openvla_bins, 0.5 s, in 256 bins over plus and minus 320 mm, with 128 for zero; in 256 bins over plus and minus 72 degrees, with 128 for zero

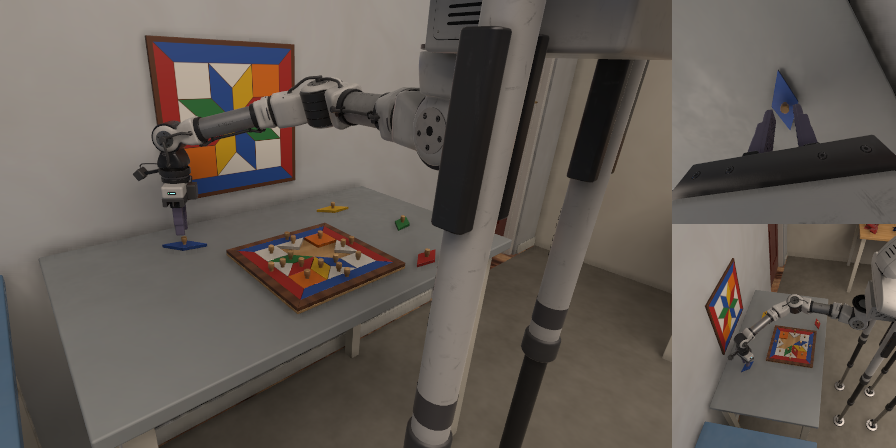R -383 9 982, -4 93 38, -16 -38 91, 26. Base. Camera 449, 3 -92 -38

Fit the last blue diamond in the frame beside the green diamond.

128 135 131 128 128 128 60 128 128 128
